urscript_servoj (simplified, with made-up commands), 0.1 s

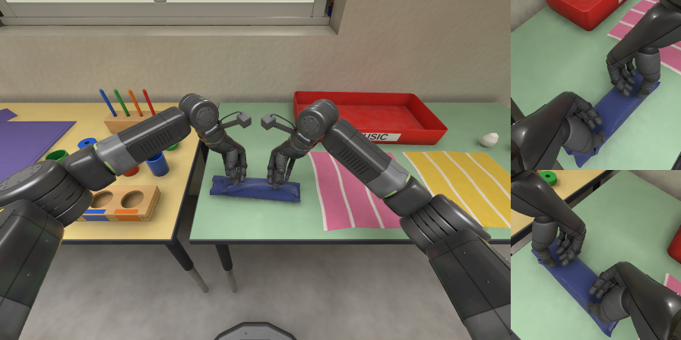R joints 68 23 -52 88 65 -92 46, 517 -53 51, -48 21 -85, 87 22 -43, 11, tips 15 33 125, 21 60 125, 4 60 125, -13 61 121, -28 62 109. L joints 82 26 -73 80 83 -80 35, 527 50 51, -51 -11 -85, -81 39 44, 10, tips 15 -34 124, 21 -59 126, 4 -59 125, -12 -60 122, -28 -62 110. Torso joints 206. Base. Head 0 40. Camera 142 0 511, 68 0 -74, 0 -100 0
right: servoj([1.1842, 0.4070, -0.9127, 1.5324, 1.1321, -1.6056, 0.8045])
right: rq_move(225)
right: set_thumb([0.015, 0.033, 0.125])
right: set_index([0.021, 0.060, 0.125])
right: set_middle([0.004, 0.060, 0.125])
right: set_ring([-0.013, 0.061, 0.121])
right: set_little([-0.028, 0.062, 0.109])
left: servoj([1.4365, 0.4480, -1.2788, 1.3903, 1.4500, -1.3888, 0.6088])
left: rq_move(229)
left: set_thumb([0.015, -0.034, 0.124])
left: set_index([0.021, -0.059, 0.126])
left: set_middle([0.004, -0.059, 0.125])
left: set_ring([-0.012, -0.060, 0.122])
left: set_little([-0.028, -0.062, 0.110])
set_torso([0.206])
set_base([0.000, 0.000, 0.0000])
set_head([0.0008, 0.6978])

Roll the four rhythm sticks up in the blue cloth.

right: servoj([1.1800, 0.4154, -0.9117, 1.5669, 1.1232, -1.6058, 0.8228])
right: set_index([0.021, 0.059, 0.126])
right: set_ring([-0.013, 0.061, 0.122])
right: set_little([-0.028, 0.063, 0.109])
left: servoj([1.4372, 0.4626, -1.2779, 1.4297, 1.4378, -1.3840, 0.6308])
left: set_index([0.022, -0.060, 0.126])
left: set_middle([0.004, -0.058, 0.125])
left: set_ring([-0.012, -0.059, 0.122])
left: set_little([-0.027, -0.062, 0.110])
